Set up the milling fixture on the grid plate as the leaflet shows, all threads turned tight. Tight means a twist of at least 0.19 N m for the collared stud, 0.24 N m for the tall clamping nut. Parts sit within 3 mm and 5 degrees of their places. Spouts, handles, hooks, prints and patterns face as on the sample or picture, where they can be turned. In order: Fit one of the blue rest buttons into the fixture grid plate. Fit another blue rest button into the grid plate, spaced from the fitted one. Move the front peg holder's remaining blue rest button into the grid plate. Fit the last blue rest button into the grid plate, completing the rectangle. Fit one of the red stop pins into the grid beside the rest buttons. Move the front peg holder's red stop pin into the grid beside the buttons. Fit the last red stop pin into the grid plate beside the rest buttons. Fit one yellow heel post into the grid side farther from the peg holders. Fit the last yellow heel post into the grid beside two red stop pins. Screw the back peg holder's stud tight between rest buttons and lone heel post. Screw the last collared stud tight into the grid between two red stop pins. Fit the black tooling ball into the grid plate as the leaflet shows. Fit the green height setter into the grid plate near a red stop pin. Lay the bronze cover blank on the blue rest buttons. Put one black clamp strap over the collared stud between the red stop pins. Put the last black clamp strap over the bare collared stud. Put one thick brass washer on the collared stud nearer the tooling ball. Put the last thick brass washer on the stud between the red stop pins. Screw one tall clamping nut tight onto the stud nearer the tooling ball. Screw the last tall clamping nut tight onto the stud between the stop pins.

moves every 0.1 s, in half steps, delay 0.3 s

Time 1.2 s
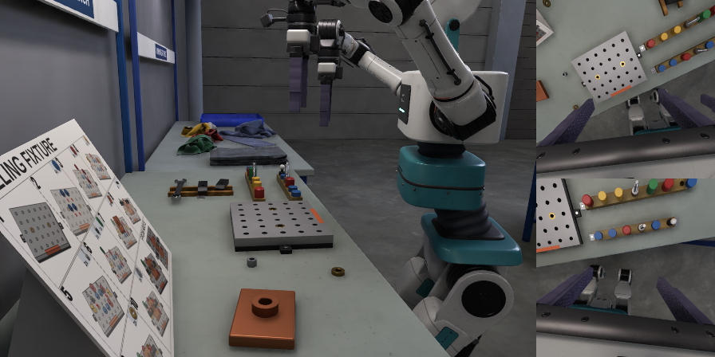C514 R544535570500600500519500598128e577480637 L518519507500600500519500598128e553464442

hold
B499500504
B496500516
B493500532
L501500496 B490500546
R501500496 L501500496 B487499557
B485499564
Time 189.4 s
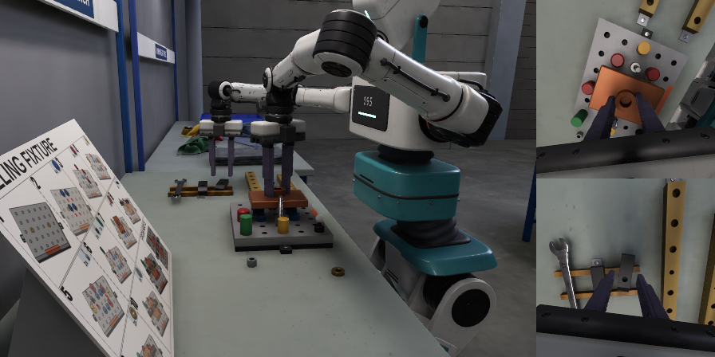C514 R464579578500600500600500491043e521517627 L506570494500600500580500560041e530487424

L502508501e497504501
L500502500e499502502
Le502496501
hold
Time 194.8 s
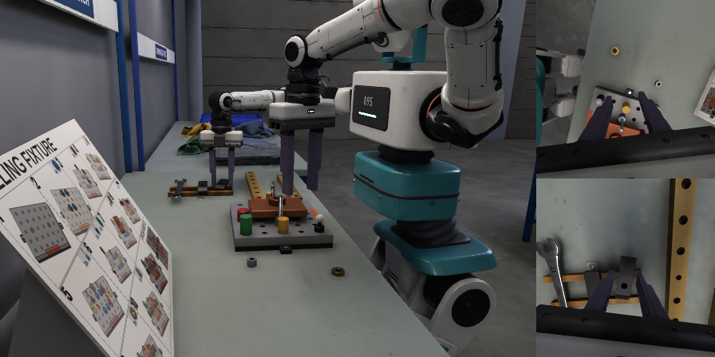C514 R464587578500600500600500491043e521520627 L517556453500600500421500438052e564470399

L509502467500424500500e520524473
L509502467500424500500e522526474
L508502465500424500500e521528476
L507502467500424500500e520526477
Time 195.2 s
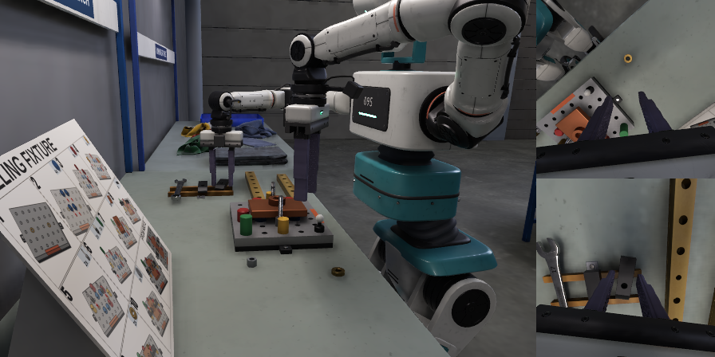C514 R464587578500600500600500491043e521520627 L519556446500600500469500405052e568476392

L509502467498424499500e520524479
L509504467498424499500e521522482
L509504467500424500500e521528482
L510504465500424500500
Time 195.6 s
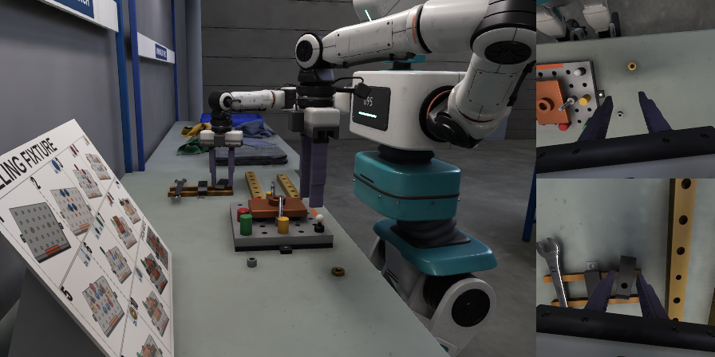C514 R464587578500600500600500491043e521520627 L521557438500600500527500404052e573482386

L509506467500424500500
L507506467500424500500e522528484
L507506467500424500500e520530486
L510508465499424497500
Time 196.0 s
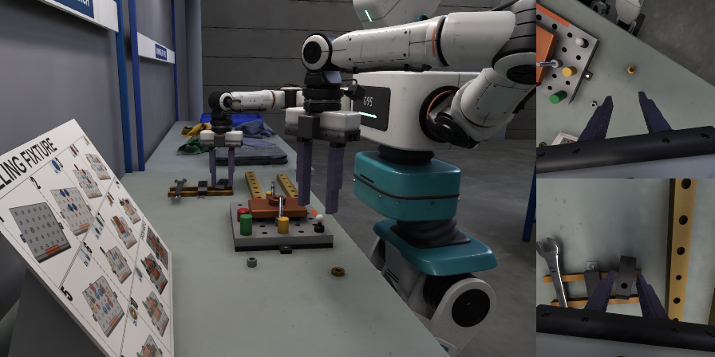C514 R464587578500600500600500491043e521520627 L523558431500600500576501435052e579488381

L509510467499424497500
L507512468500428500500e521530488
L507514473499440502500
L507516479498456499500
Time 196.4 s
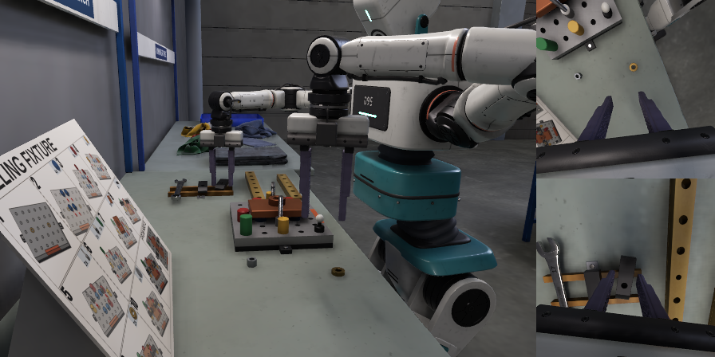C514 R464587578500600500600500491043e521520627 L525559423500600500599500488052e584494378

L503510491498476499500
hold
hold
hold
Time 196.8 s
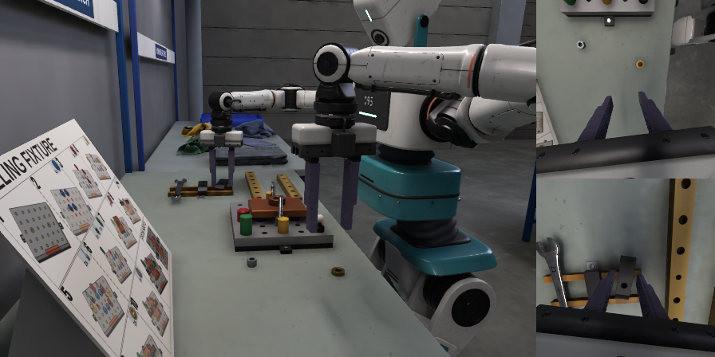C514 R464587578500600500600500491043e521520627 L526562418500600500596500529052e588499376

hold
hold
L499500502
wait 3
R500500500500500500460
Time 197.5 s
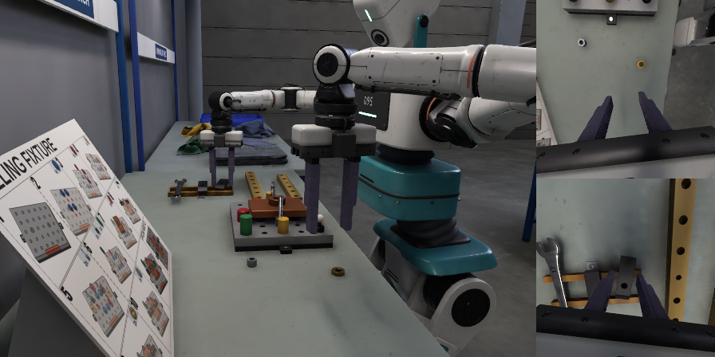C514 R464587578500600500600500491043e521520627 L526562418500600500595500530052e588499376

R500500500500500500460
R500500500500500500460
R500500500500500500460
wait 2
R500490500
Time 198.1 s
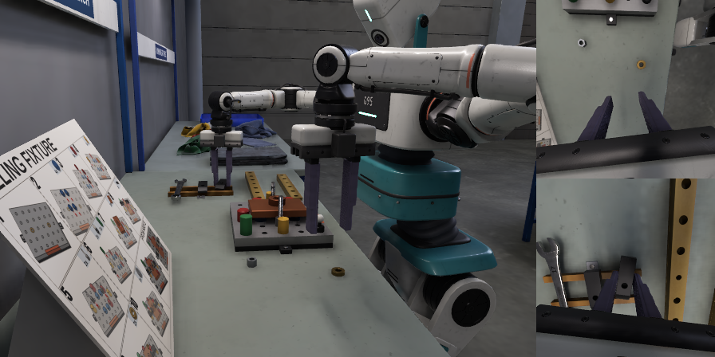C514 R464587578500600500600500491028e521520627 L526562418500600500595500530052e588499376

R501474498
R506454487499498502500
R519436469
R531432445500496500500
R545440424501492498500
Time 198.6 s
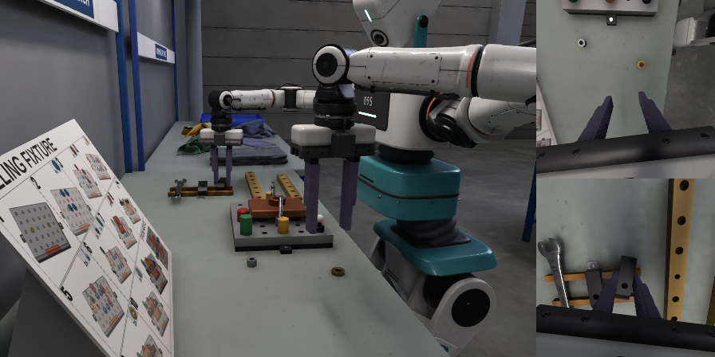C514 R464585578500600500600500491028e521519627 L526562418500600500595500530052e588499376

R551450412500490500500
R556458405500492500500
R559466402500492500500e463476454 L500500500
R559472402500490500500
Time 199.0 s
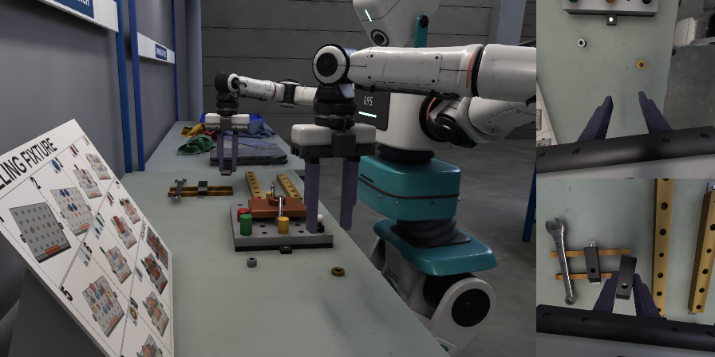C514 R472570564500600500600500496028e516515622 L526562418500600500595500530052e588499376

R560478400498490499500
R560482400499490497500
R558486404499492497500
R554490411498492499500
